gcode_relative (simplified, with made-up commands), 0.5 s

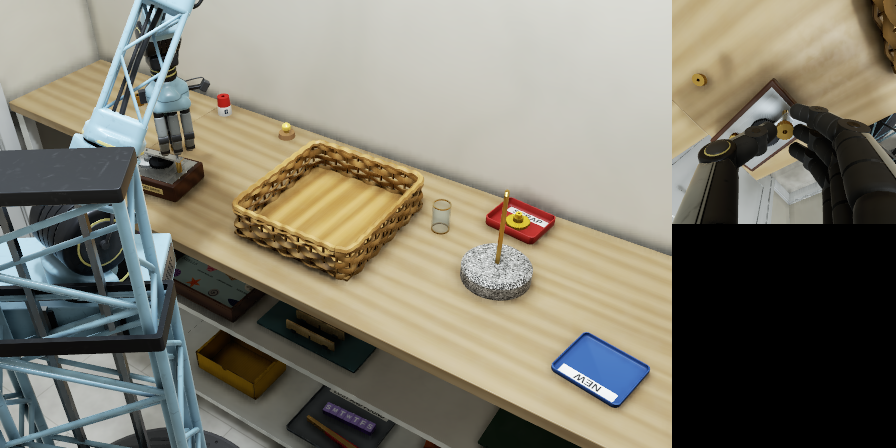R 626 -56 936, 1 0 -100, -96 -29 -1, 20, tips 0 -21 176, 30 16 177, 0 22 179, -30 19 177. Base. Camera -990 -424 1887, 80 -1 -60, -3 -100 -2

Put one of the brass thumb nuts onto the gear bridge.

G91 G1 X-0.8 Y0.8 Z-1.5 A0.0 B0.1 C0.5 S4.9
